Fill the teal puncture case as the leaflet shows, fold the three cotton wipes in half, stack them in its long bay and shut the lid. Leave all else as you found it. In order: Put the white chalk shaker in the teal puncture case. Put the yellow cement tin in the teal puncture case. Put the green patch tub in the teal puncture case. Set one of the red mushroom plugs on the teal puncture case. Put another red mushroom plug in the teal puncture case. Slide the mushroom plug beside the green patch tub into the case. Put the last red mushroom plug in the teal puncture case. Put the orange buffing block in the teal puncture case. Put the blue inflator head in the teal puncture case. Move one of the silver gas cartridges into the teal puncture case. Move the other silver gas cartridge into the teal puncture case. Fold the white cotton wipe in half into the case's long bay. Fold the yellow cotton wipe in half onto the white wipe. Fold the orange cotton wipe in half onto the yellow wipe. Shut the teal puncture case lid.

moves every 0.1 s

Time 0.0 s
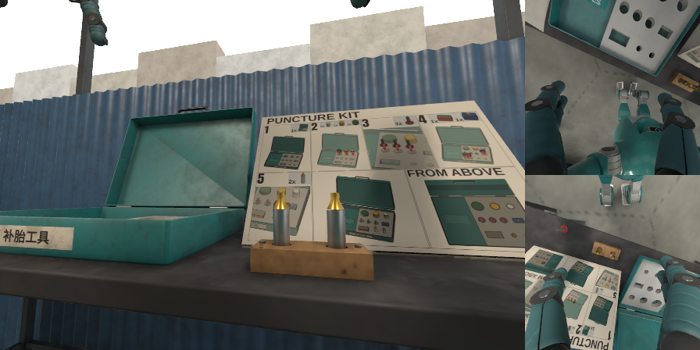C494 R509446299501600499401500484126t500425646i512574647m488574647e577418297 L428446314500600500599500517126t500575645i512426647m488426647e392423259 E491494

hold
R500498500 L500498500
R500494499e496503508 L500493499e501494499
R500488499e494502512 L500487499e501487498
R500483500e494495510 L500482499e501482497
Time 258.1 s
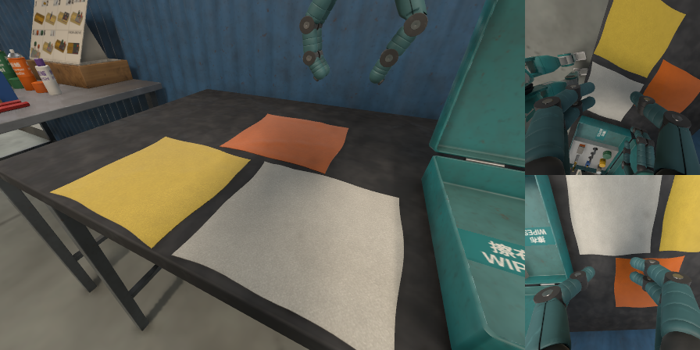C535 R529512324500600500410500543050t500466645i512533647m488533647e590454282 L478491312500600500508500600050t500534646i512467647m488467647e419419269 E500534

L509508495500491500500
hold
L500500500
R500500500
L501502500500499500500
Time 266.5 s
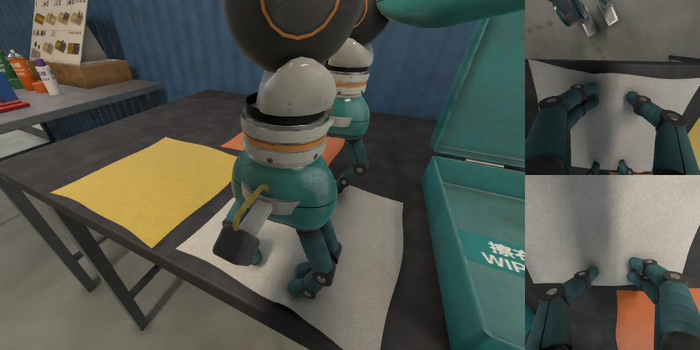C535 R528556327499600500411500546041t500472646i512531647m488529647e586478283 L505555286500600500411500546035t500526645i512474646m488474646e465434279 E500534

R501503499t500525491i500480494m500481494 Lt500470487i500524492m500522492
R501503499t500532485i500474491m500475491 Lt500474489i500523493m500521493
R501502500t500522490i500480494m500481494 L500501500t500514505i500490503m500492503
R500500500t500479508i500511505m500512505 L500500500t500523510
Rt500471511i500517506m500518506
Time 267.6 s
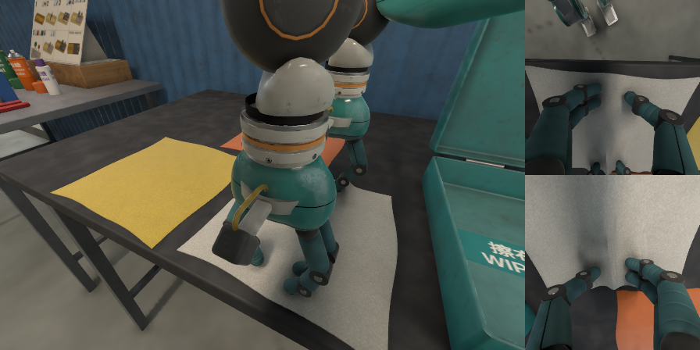C535 R528556326500600500411500546034t500475645i512525647m488526646e586478283 L505555286500600500411500546031t500525646i512478646m488476647e464434279 E500534

R501504499t500504500 Lt500495500i500504500
Rt500505500i500495500m500495500 Lt500494500i500505500m500505500
Ri500494500m500495500 Lt500499499i500506500m500507499
Rt500499500m500495500
Rt500499500i500498499m500495500 Li500506500m500507500
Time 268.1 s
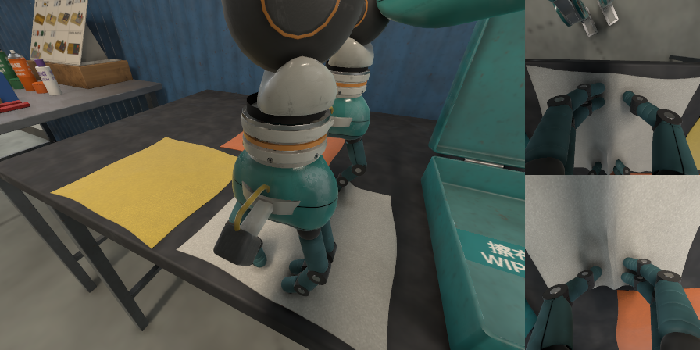C535 R528556326500600500412500547028t500476646i512523647m488519647e586478283 L505555286501600500411500546024t500523645i512481647m488483647e464434279 E500534

Rm500495500 Li500501500m500506500
R501504499m500495500 Lm500505500
Rm500495500 Lm500506499
Rm500494500 Lm500506500
Rt500502499i500499500m500498499
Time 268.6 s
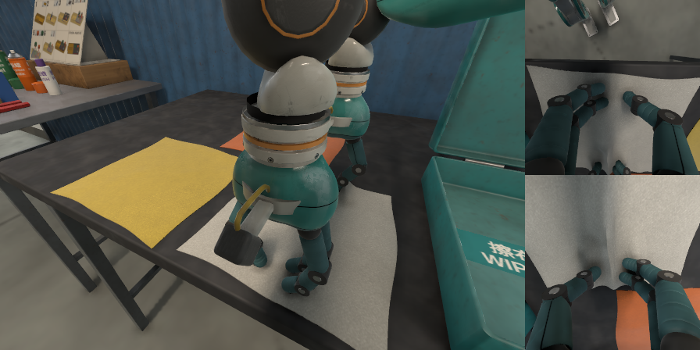C535 R528556327499600500411499546027t500475646i512522646m488516647e586478283 L505555286501600500411501546022t500524645i512482647m488487647e464434279 E500534

Rt500515495i500490497m500489495 Lm500503500
Rt500526489i500481493m500480491 Lt500491498i500507498m500508497
Rt500530486i500477491m500476489 Lt500479492i500516494m500517492
Ri500482493m500482492 Lt500497500i500505500m500502499
R500501501t500515493i500488496m500484494 Lt500500502i500502501
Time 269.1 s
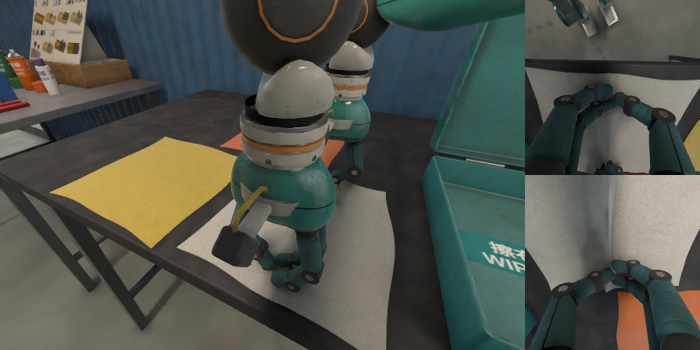C535 R528557326500600500411500547000t500494639i512506641m488504642e586478283 L505556286500600500411500546001t500512642i512492644m488496644e465434279 E500534

R500502500t500515492 Lt500504504i500499503
R500504499t500516492i500488495m500484493 Li500501502
R500505499t500518491i500487494m500483492 L500503499t500498501i500502501
R500506499 Lt500497501i500503501
Rt500518490m500482492 Lt500496500i500504500
